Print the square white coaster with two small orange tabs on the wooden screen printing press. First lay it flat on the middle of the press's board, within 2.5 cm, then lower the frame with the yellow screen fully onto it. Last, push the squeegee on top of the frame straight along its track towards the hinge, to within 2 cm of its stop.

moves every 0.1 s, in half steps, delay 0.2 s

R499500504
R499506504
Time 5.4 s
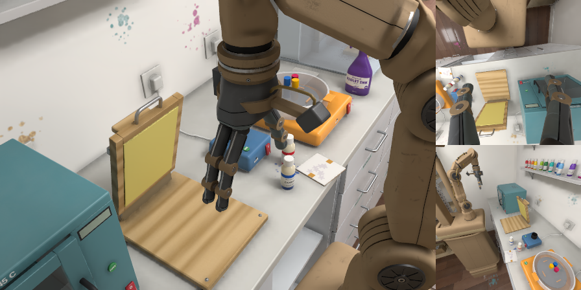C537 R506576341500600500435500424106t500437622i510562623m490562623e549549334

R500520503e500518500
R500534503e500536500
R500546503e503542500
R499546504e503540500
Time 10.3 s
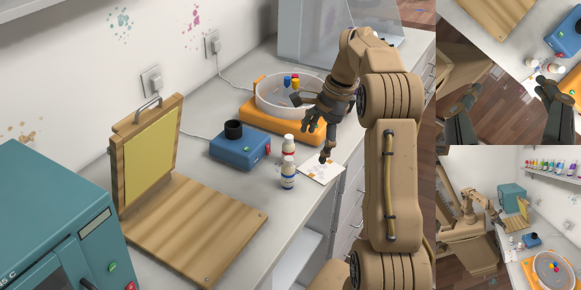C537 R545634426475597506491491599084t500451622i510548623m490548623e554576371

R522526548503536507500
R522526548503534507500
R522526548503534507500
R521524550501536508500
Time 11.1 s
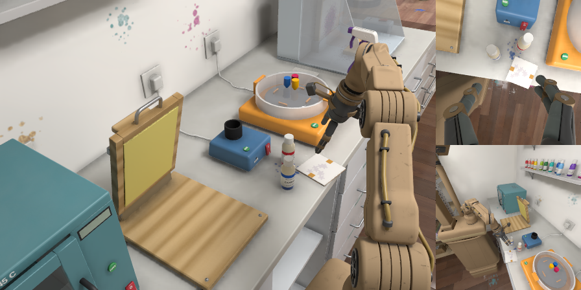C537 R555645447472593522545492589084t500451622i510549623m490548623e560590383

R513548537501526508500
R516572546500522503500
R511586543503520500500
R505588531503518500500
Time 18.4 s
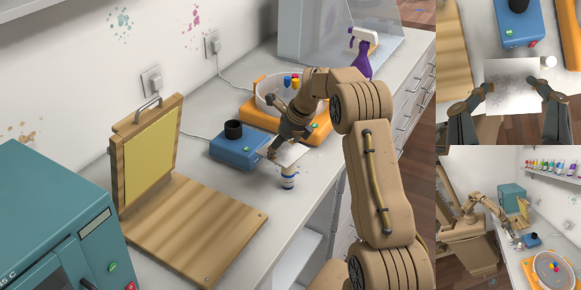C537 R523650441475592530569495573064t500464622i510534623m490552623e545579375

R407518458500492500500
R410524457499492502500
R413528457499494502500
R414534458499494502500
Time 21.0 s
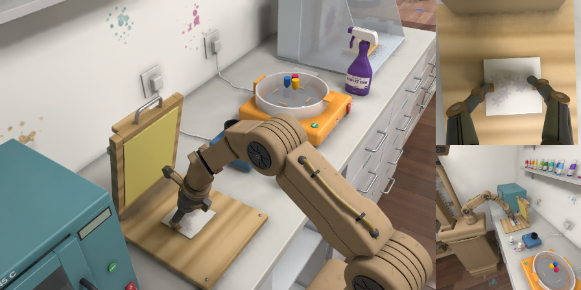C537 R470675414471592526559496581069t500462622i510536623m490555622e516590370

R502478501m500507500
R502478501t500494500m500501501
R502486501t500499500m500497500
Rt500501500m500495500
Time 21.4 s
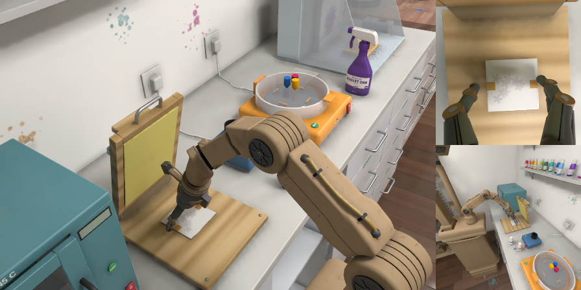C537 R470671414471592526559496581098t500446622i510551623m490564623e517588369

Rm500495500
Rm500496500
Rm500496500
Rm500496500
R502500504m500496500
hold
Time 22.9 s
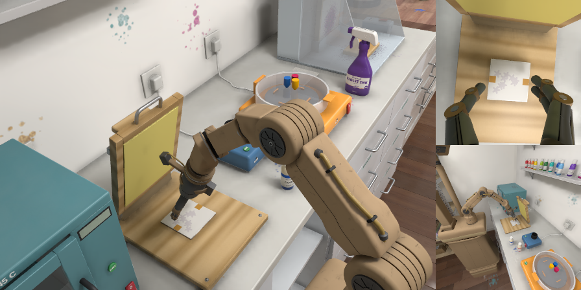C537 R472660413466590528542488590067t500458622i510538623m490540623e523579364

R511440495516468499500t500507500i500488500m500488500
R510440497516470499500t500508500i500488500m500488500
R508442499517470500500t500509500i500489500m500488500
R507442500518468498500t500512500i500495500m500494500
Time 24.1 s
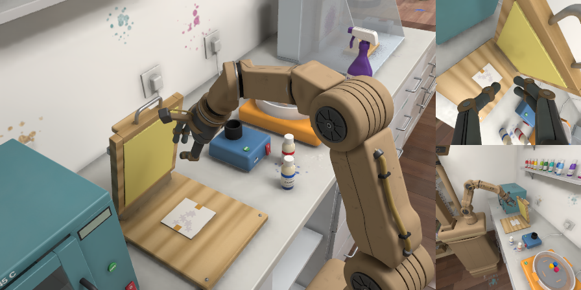C537 R474617412447578532476450583018t500482622i510514623m490514623e536567352

R484430515523472499500t500499501i500502501m500503501
R484438515523474499500i500502501
R484448515524474498500
R479468519522474496500m500501500
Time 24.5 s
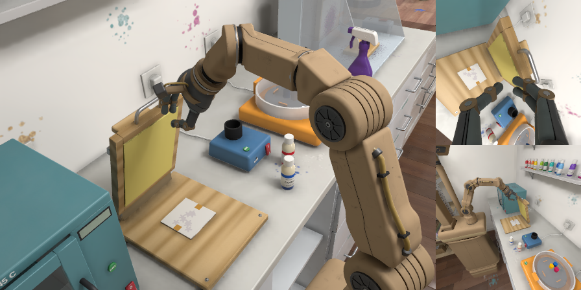C537 R471601415441574534459437566015t500485621i510513622m490514623e535568354

R474488523519476494500
R475504521516482495500
R481512516512488494500
R493508510507494497500
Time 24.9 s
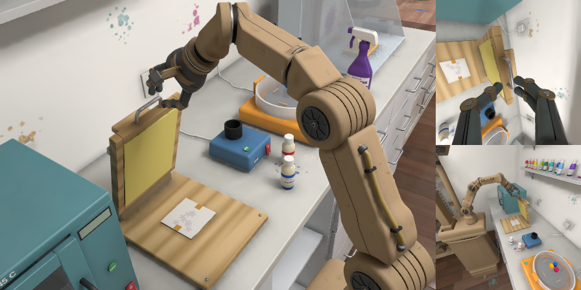C537 R466595419438571534446430547017t500484622i510515623m490515623e531572360

hold
R502500501
hold
hold
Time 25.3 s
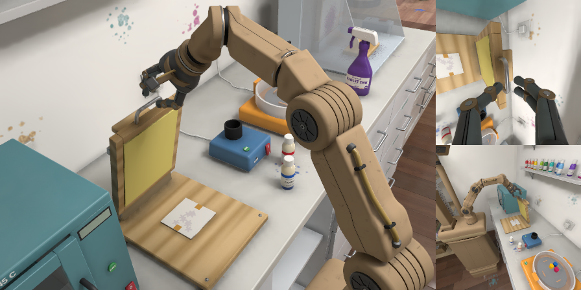C537 R464597420438570534443429541017t500484622i510515623m490515623e530572360

hold
R495510506
R489522509
R485524511
R485524514
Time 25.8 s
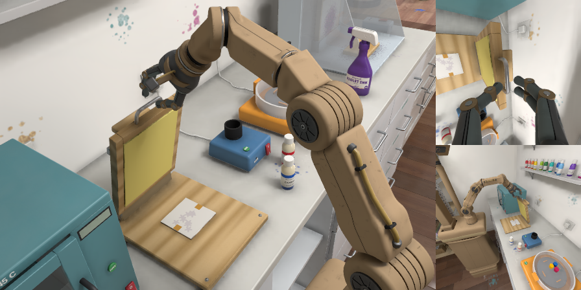C537 R463598421438570534443429542017t500484622i510515623m490515623e529573361

R489522512
R496518505
R509512494498500499500
R525510483496500495500
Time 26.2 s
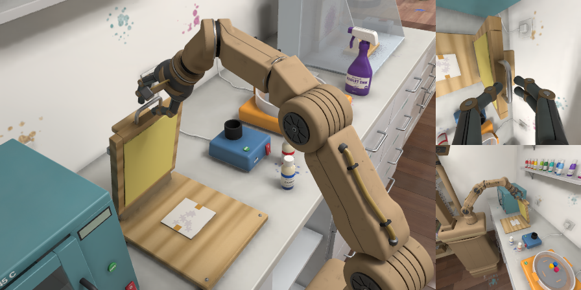C537 R460604423438570534443429542017t500484622i510515623m490515623e528575362

R546516471494502491500
R561522460492502487500
R571532453492502484500
R575542448490502483500i500498499m500499500
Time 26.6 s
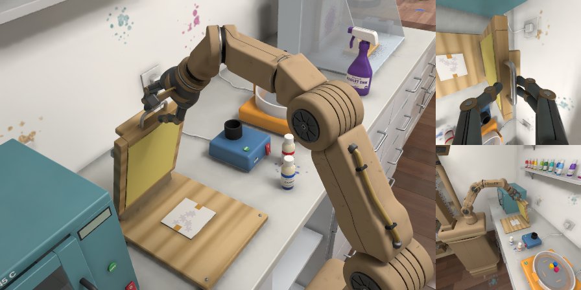C537 R467607418441574533440433544018t500484622i510516624m490516623e534569356

R575552448488500482500
R572560451488500479500
R567566455488502479500
R560572457487502481500
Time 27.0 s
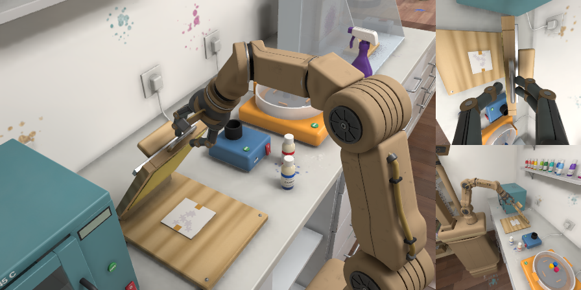C537 R483617406451583528433444548017t500484622i510516623m490516623e542564346

R555578461487502481500i500499500
R549584466490502480500
R543590472490500480500i500500501
R538594475490500480500
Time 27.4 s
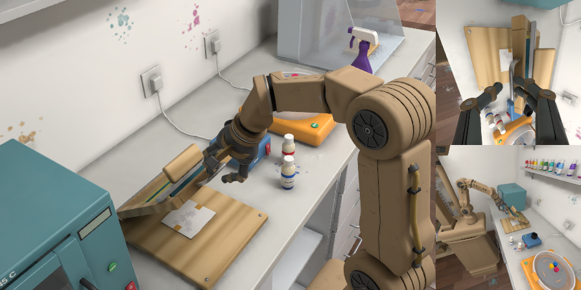C537 R496633396464591522427458554017t500484622i510515623m490516623e544563343

R528596481490502480500
R522596486488500482500
R516588492490500483500i500500499
R509574494492502487500
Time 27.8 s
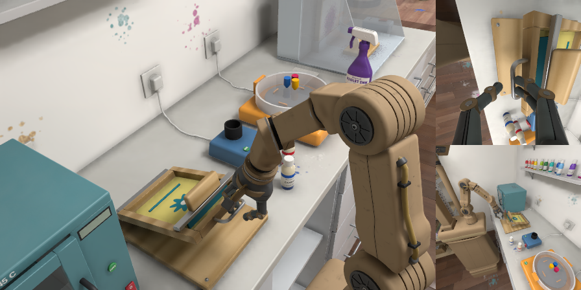C537 R504654391477596515422473557017t500484622i510515624m490515623e538566351

R504554498496500492500
R502534501498500496500
R502516501500500497500
hold
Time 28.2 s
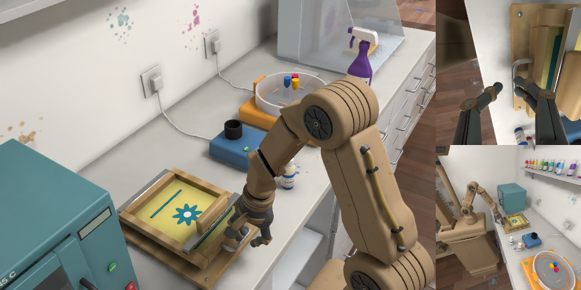C537 R505669389485598510420482558017t500484622i510515623m490515623e532570359

hold
Ri500498501
hold
hold
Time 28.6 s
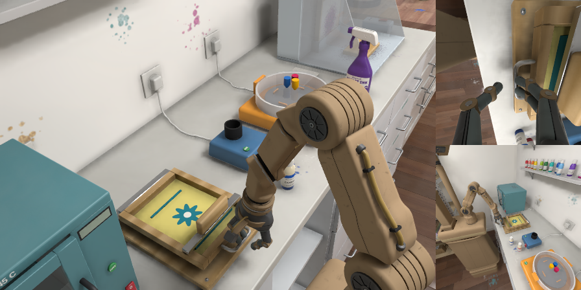C537 R506669389486598511420482558018t500484622i510516623m490516623e532570358

R494484508t500504500i500501500m500496500
R484464515499500502500
R467460528504500508500t500504500m500495500
R453470538509500511500t500504500m500496500
R450484538507500510500t500504500m500496500
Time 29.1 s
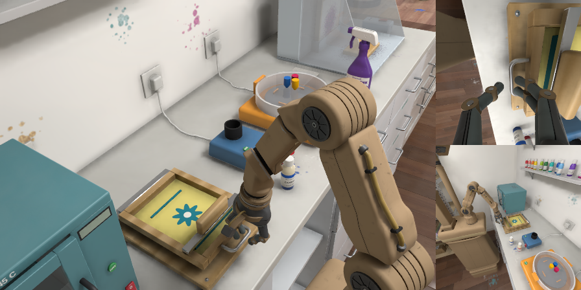C537 R503664391484598511421481558013t500487622i510517623m490513623e533569357

R455494534t500504500m500495500
R459502532502500504500t500504500
R458506534502500504500t500504500m500495500
R449510540504500505500t500504500m500495500
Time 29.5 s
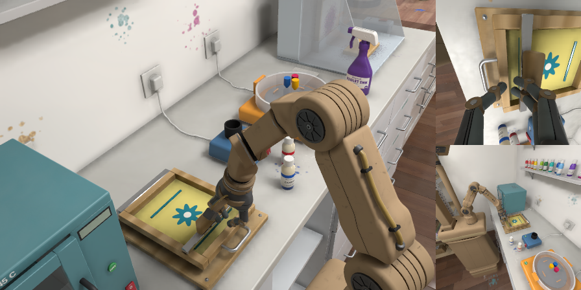C537 R493661399479597515422474557004t500492622i510511621m490508623e530572360

R442512547504500505500t500503499i500501501m500497499
R438510549504500505500t500511494i500494499m500492496
R439508547504500505500t500519488i500488496m500485492
R439506547505500506500t500523484i500487494m500481489
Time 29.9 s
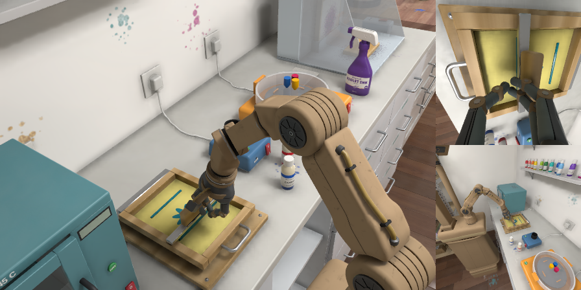C537 R482662407475595517423470556000t500496622i510507620m490504623e523579365

R439504547505502506500t500516490i500494497m500486493
R444504543504502505500t500508496i500500501m500493497
R452504539502500504500t500499501i500508504m500501501
R463504530503500502500t500495503i500511505m500504503
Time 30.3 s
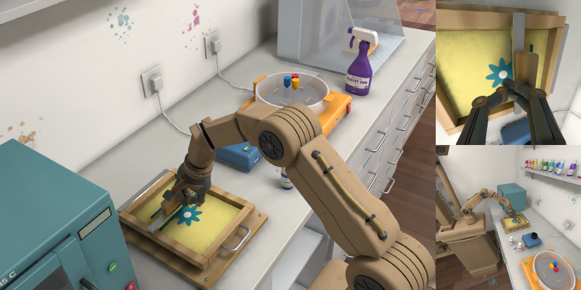C537 R469663416471594521424465555000t500504617i510498617m490498620e517589370

R474504523m500503502
R487504515
R494504508t500497501
hold
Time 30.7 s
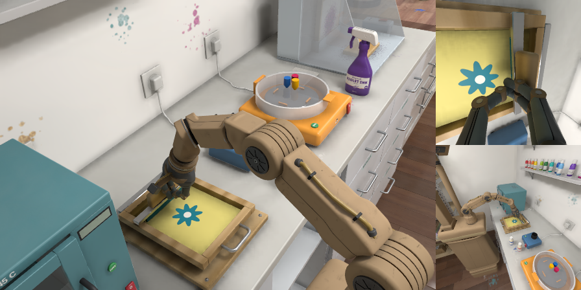C537 R463663421470593522425463555000t500501619i510500619m490500622e515595372

Ri500510504m500502501
Rt500496501
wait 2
R519496491t500491504i500515506m500508504
R539488477t500470509i500531509m500530508
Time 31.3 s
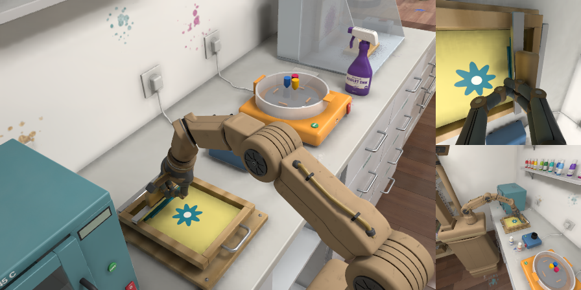C537 R462663421470593522425462555000t500500619i510500619m490500622e515595372

R554468463t500449508i500550508m500548507
R562448459t500443500i500552500m500554499
R558432461i500538495m500540493
R548426468t500478494m500522493
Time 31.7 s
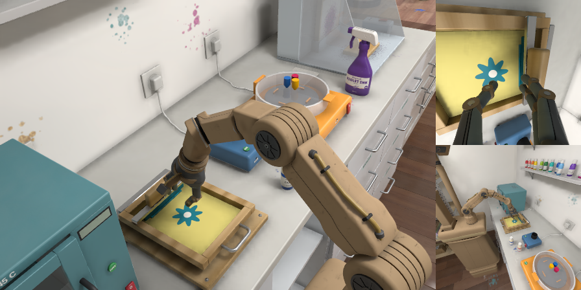C537 R473656414469593523425462555073t500457628i510545629m490542631e522580366

R532436479i500507497
R521456488m500504498
R511478495t500500499
Ri500500499
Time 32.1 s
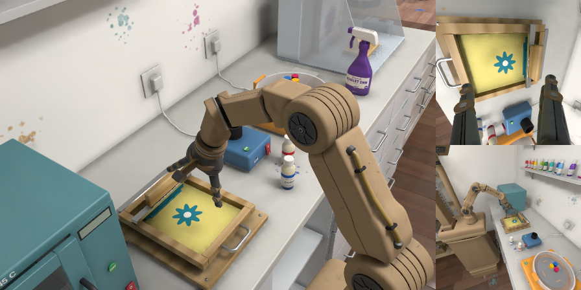C537 R480643408470593522425462555106t500435622i510564624m490561625e530571358

Rm500503498
R500500503i500499499m500503497
hold
Rt500501501
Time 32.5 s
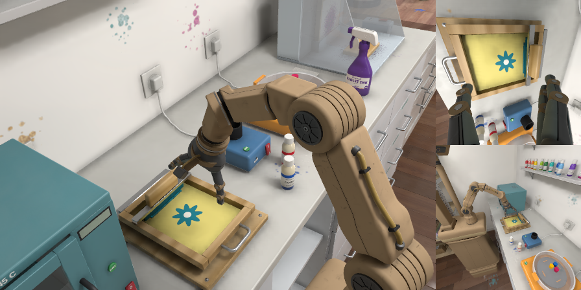C537 R480642408470593522425463555106t500436622i510563623m490560625e530571358

hold
hold
Rm500501500
hold
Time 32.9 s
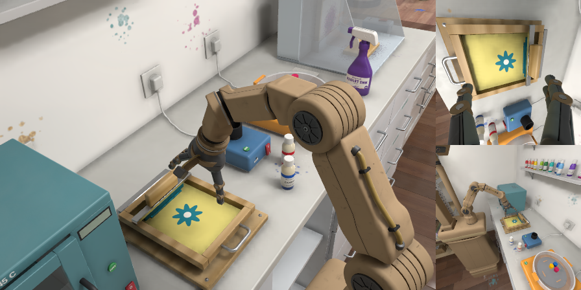C537 R480642408470593522425463555106t500436622i510562623m490563623e530571358

hold
hold
hold
hold
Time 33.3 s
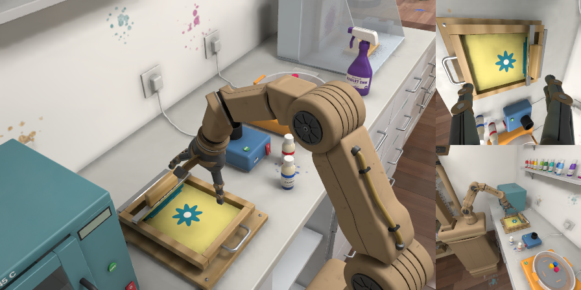C537 R480642408470593522425463555106t500437623i510563623m490563623e530571358

hold
hold
hold
hold
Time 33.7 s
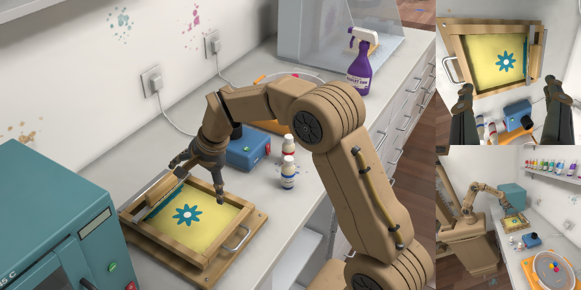C537 R480642408470593522425463555106t500437623i510563623m490563623e530571358

done
